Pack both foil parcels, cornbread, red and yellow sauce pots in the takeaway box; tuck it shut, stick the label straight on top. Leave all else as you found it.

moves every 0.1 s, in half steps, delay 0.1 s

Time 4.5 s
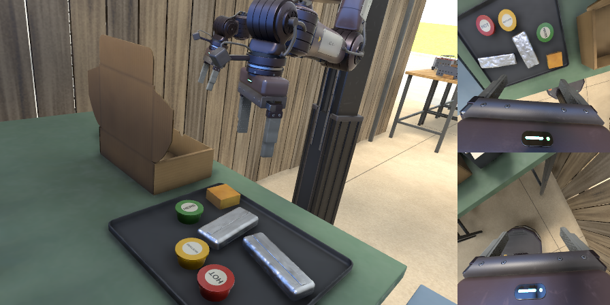C524 R485570560475597492468500595110e577508609 L518559398500600500468500595110e573517469

hold
hold
hold
L506506490498484502496
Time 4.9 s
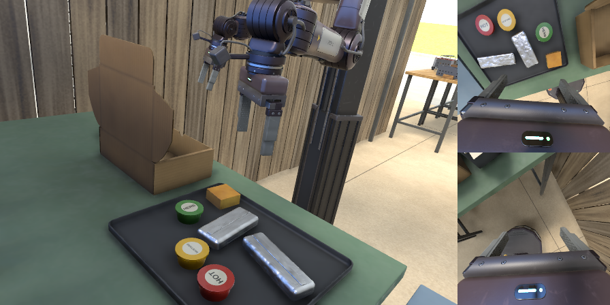C524 R485570560475597492468500595110e577508609 L518559398500600500468500595110e573517469

L502498502500500500493
hold
hold
hold
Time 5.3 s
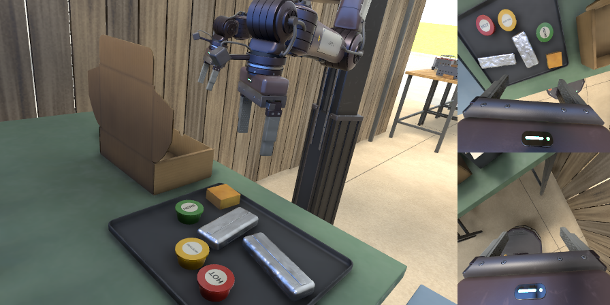C524 R485570560475597492468500595110e577508609 L518559398500600500468500595103e573517469

hold
L502500496498498502461
L507512480494488510500
L514522461491480520500
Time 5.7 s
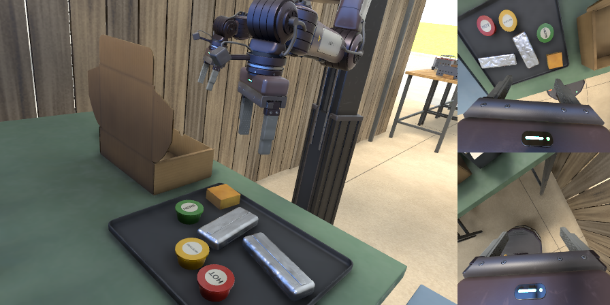C524 R485570560475597492468500595110e577508609 L519560396497600498464500593075e573517470

L516526451489476525500
L516526451489472523500
L512520461491468514500
L511512473494466506500
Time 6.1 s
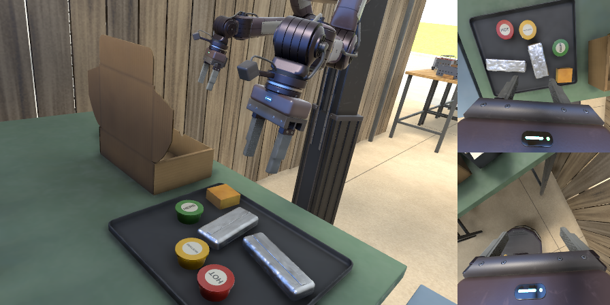C524 R485570560475597492468500595110e577508609 L522566385483598489446500584064e571517473

L511510479496464502500
L509508484498462500500
L509508484498462500500
L511508483498462500500
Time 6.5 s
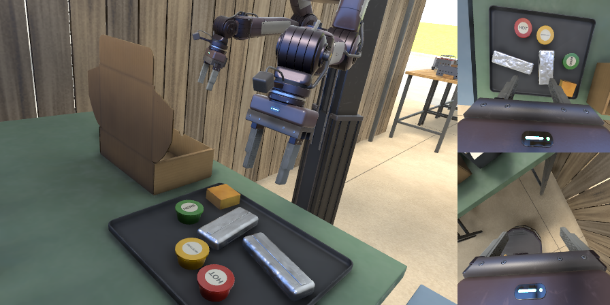C524 R485570560475597492468500595110e577508609 L523569381486598483424501565064e573517471

L511508483498462500500
L509510484498464500500
L509508484498464500500
L511508483500462500500
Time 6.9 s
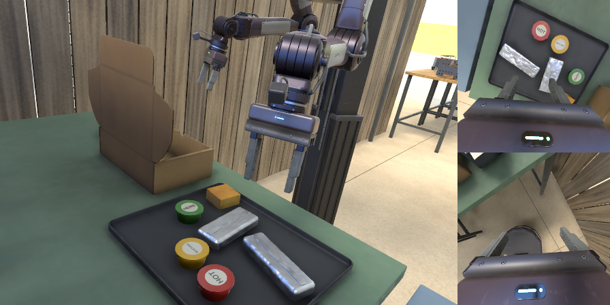C524 R485570560475597492468500595110e577508609 L526571377492597478409501541064e574517467

L511508483498462500500
L509508484498464500500
L509508484498464500500
L509508484498462500500
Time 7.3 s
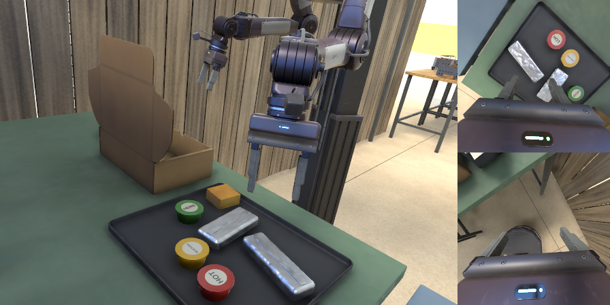C524 R485570560475597492468500595110e577508609 L528573372498597476401502513064e574516462

L511508485498462502500
L511508485498464502500
L509508488498464500500
L509510488498462500500
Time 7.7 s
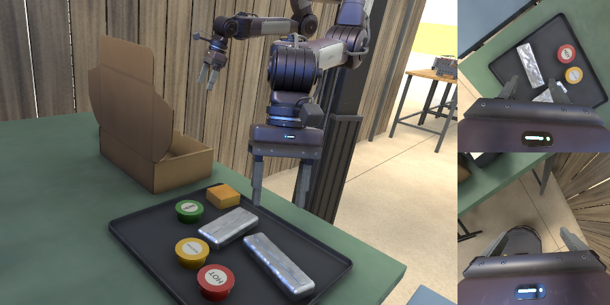C524 R485570560475597492468500595110e577508609 L530576369505597475401501484064e571515458

L509510488498462500500
L508512490500464500500
L508514492498464500500
L510520492498468500500
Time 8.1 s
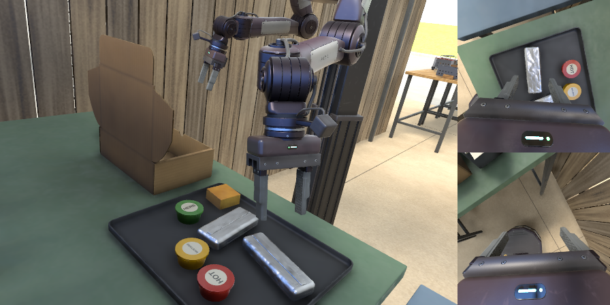C524 R485570560475597492468500595110e577508609 L531579366512597477410500456064e566512454

L508538492500482500500
L506550492
L504534496
hold
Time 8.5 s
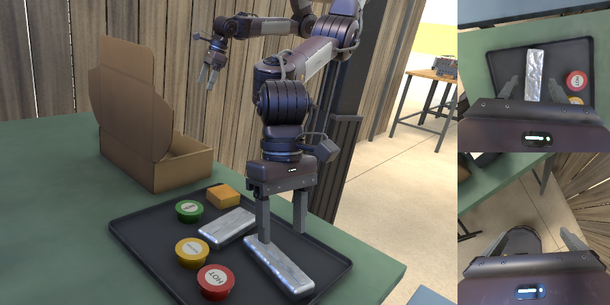C524 R485570560475597492468500595110e577508609 L532588364514597478414501449064e562510451

hold
hold
L500498504
hold
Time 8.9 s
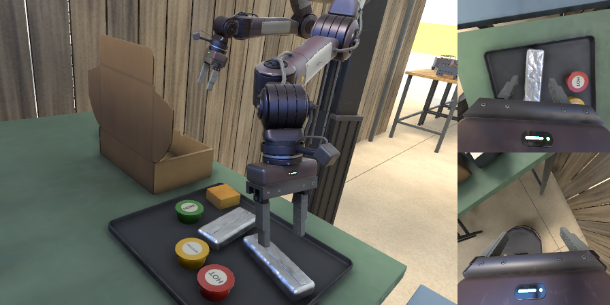C524 R485570560475597492468500595110e577508609 L532588364514597478414500449064e562510451

L500498504
L500496506
hold
hold
hold
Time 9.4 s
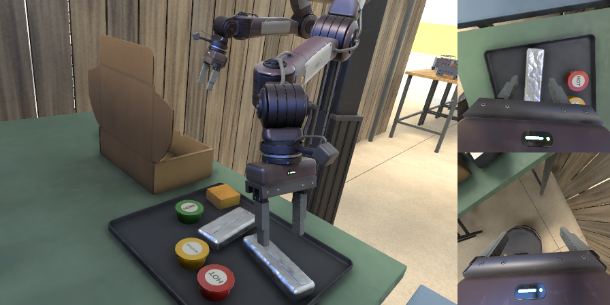C524 R485570560475597492468500595110e577508609 L532588364514597478414500449064e562510452

L500516502
L500536502498500500497
L502542500
L502542500
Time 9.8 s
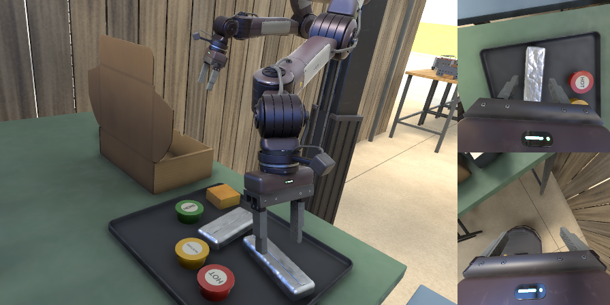C524 R485570560475597492468500595110e577508609 L532594364514596477414500449064e560509450

L500538502
L502530504
L502514502
hold
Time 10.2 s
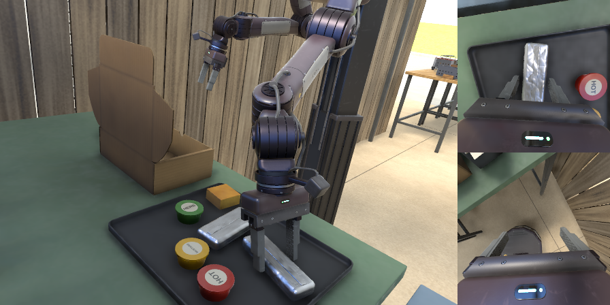C524 R485570560475597492468500595110e577508609 L532601364514596477414500449061e558507448

hold
L500498504500500500497
L500498504500500500496
hold
L502498502
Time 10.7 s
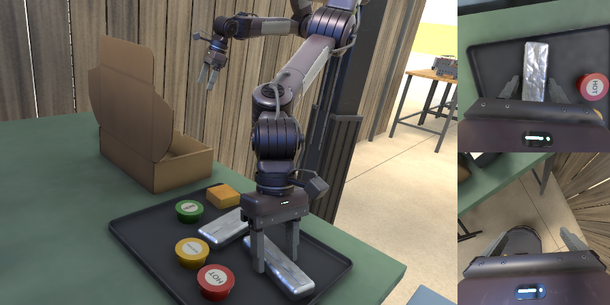C524 R485570560475597492468500595110e577508609 L532601364514596477414500449061e558507448

hold
L502496502500500500497
hold
L502498502500500500497
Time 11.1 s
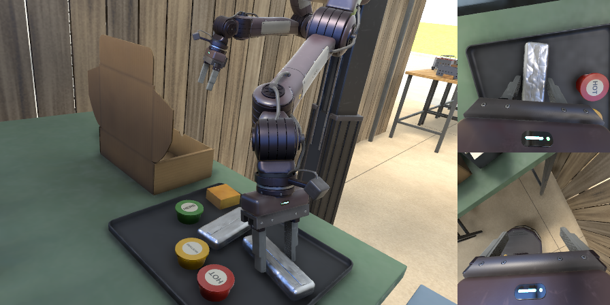C524 R485570560475597492468500595110e577508609 L532601364514596478414500449054e558507447

hold
L500496502500500500497
L500496502
L500498502500500502497
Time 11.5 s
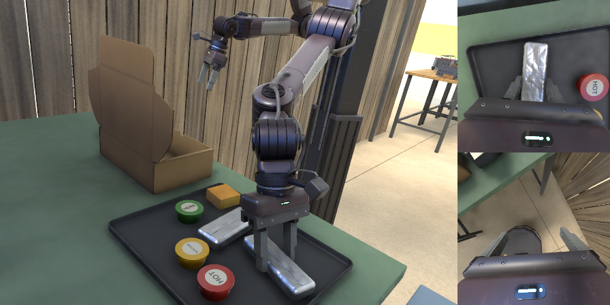C524 R485570560475597492468500595110e577508609 L532601364514597478414501449048e558507447

hold
hold
L502492502
L502464502
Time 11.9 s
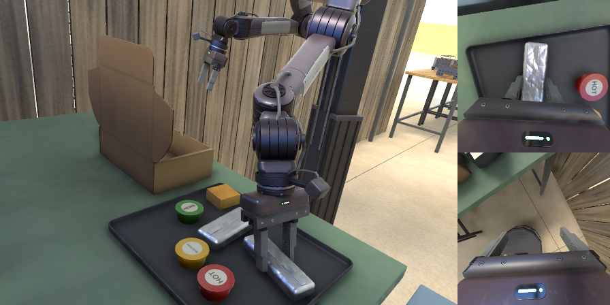C524 R485570560475597492468500595110e577508609 L532601364513597478414500449047e558507448

L502432504
L495410516498500498500
L487406529500502498500
L478430543500514500500
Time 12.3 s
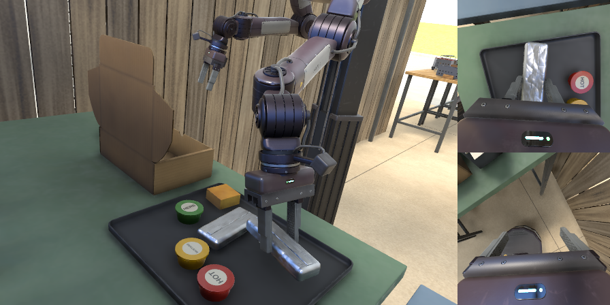C524 R485570560475597492468500595110e577508609 L531586366513596477414500449047e563512454

L472460553500528500500
L465480566500536500500
L459490574500536500500
L458496580500536500500
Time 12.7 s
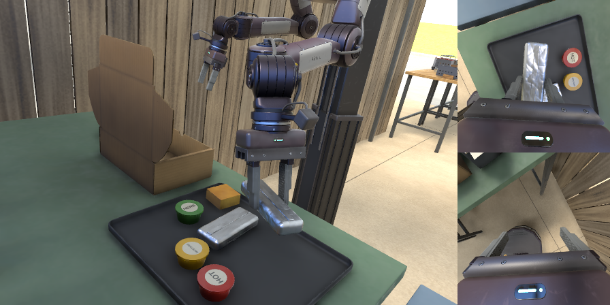C524 R485570560475597492468500595110e577508609 L524578378508596475405500469046e570516463

L458498582500536500500
L458498582500536500500
L458498580500536500500
L456498578500534500500
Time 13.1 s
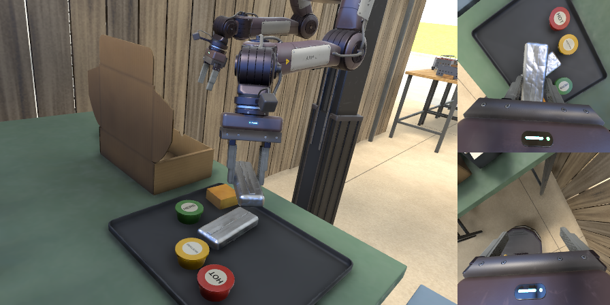C524 R485570560475597492468500595110e577508609 L515578396501596474400500497046e576518471

L454498578500534500500
L452498576500536500500
L449498574500536500500
L445498573502536500500
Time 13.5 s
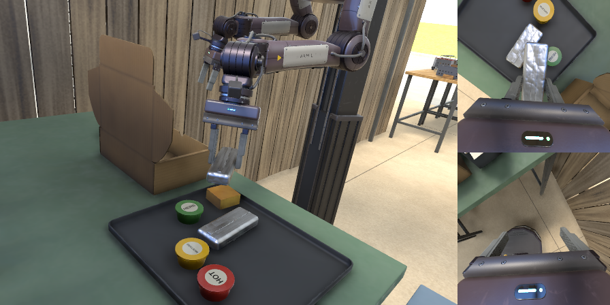C524 R485570560475597492468500595110e577508609 L504578413494596474403500524046e579518475

L443498571502536500500
L439498567500536500500
L437498565500534502500
L435498563500534502500
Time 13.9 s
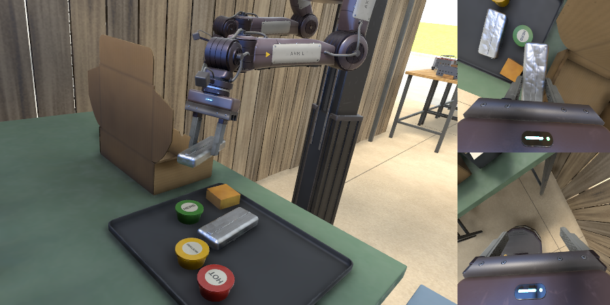C524 R485570560475597492468500595110e577508609 L490578429488597477413501550046e576518477

L435498561500534500500
L442496553500530500500
L458498542500524502500
L479498523500514502500
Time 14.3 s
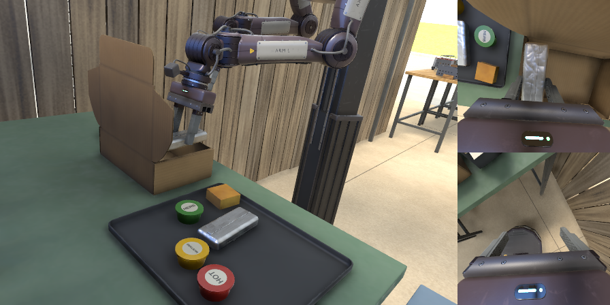C524 R485570560475597492468500595110e577508609 L477579441483597481427501569046e570518478

hold
hold
hold
hold
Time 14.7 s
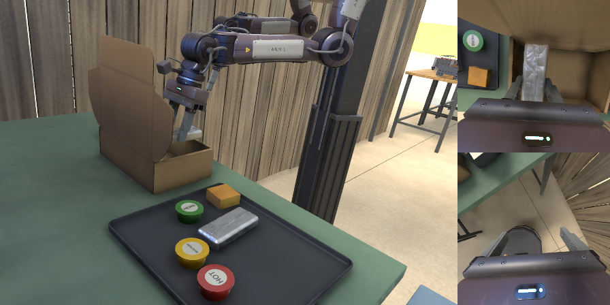C524 R485570560475597492468500595110e577508609 L475578443481596481430500572046e570517478

hold
L502498500
L502498498
hold
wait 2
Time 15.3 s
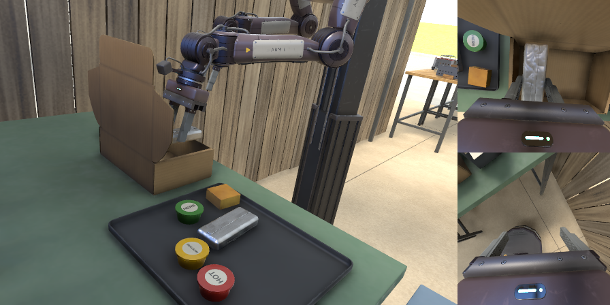C524 R485570560475597492468500595110e577508609 L475579443481596482430500572046e570517478

L502528496
L500556492
L500566490
L498564490
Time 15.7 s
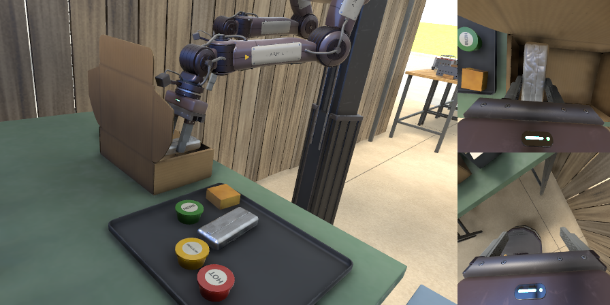C524 R485570560475597491468500595110e577508609 L475589441481597482430500572046e567517480

L500558492
L500548496
L500532498
L502522500500500500508
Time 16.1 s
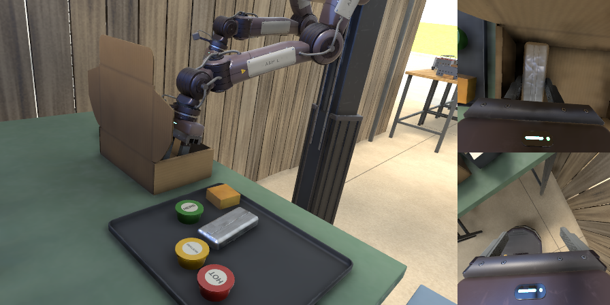C524 R485570560475597492468500595110e577508609 L474600440481597482430500572046e563516481

hold
L502500500
hold
hold
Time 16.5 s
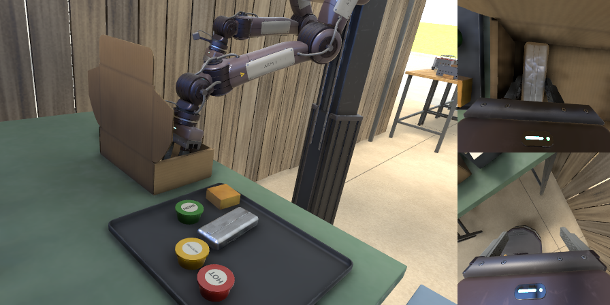C524 R485570560475597492468500595110e577508609 L474602440481597482430500572055e562516480

hold
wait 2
L504468502
L506434502
L510416500
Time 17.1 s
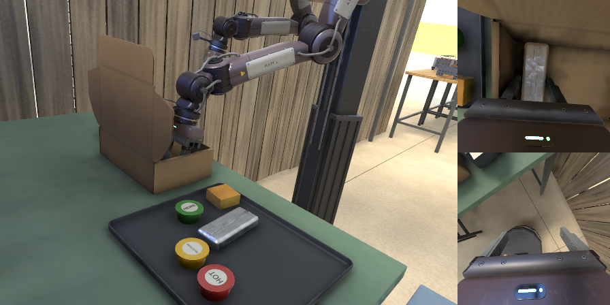C524 R485570560476597492468500595110e577508609 L474597440481596482430500572054e565516481

L516412491500500500503
L530428467500498500500
L545452442500496500506
L553478425
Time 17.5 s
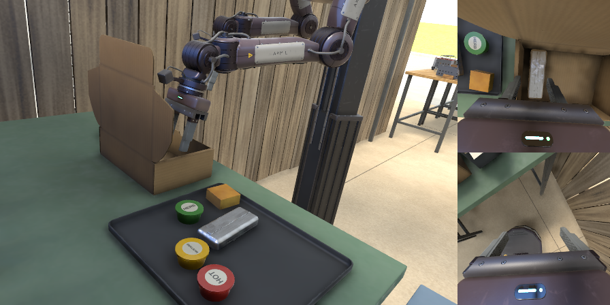C524 R485570560475597491468500595110e577508609 L479580435481596481430500571054e572518478

L556494419500496498509
L556498417
L556498419500496500503
L558500421500496500500
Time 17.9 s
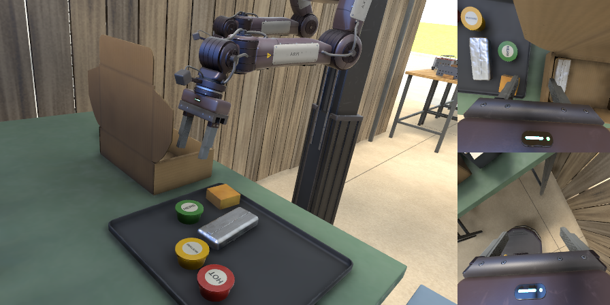C524 R485570560475597492468500595110e577508609 L491578417482597481428500569067e575518478

L558500421500496500503
L556498419500496500500
L554500419500496500500
L552510423498496500500
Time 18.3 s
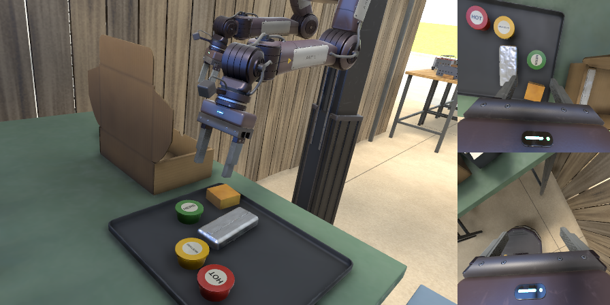C524 R485570560475597492468500595110e577508609 L503578399483597481426500567069e573518475

L549524434498496500500
L532538456500496500500
L515544481500498500503
L504528496
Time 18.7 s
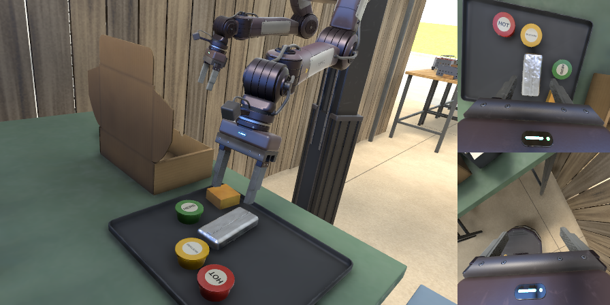C524 R485570560475597492468500595110e577508609 L511585387483597481424500565069e570517471

hold
hold
hold
hold
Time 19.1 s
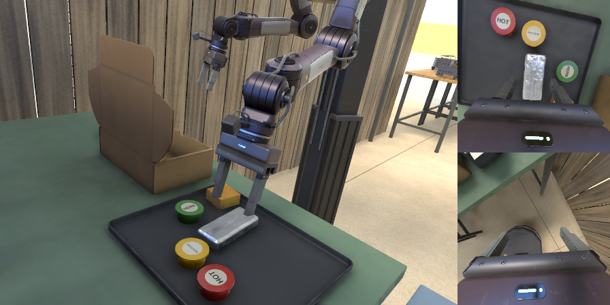C524 R485570560475597492468500595110e577508609 L511588386483597480424500565069e570517471

hold
hold
hold
L502516502
L502536502500500500497
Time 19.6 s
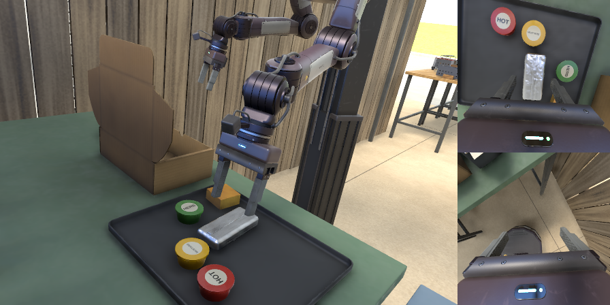C524 R485570560475597492468500595110e577508609 L511588386483597480424500565072e570517471

L502544502
L502542502
L502538502
L502532502
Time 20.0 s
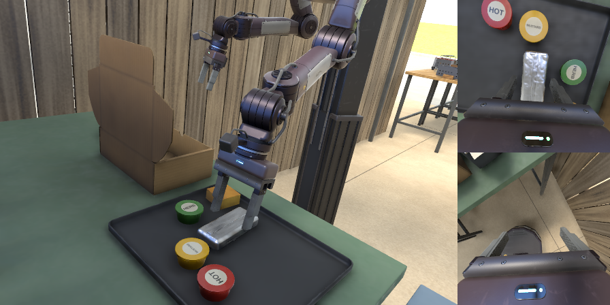C524 R485570560475597492468500595110e577508609 L512598387483597480424500565069e568516469

L502516502
hold
hold
L500498502500500500497
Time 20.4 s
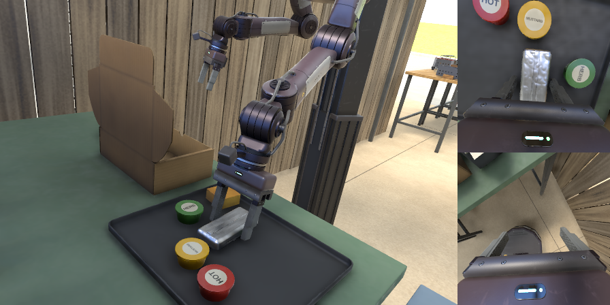C524 R485570560475597492468500595110e577508609 L512601387483597480424500565069e568516468

L500498502500500500496
hold
hold
L502500502500500500497
hold
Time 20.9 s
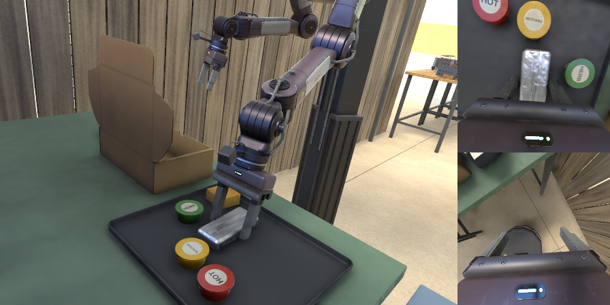C524 R485570560475597492468500595110e577508609 L512601387483597480424500565062e568516468

L502498500500500500497
hold
L500498502500500500497
hold
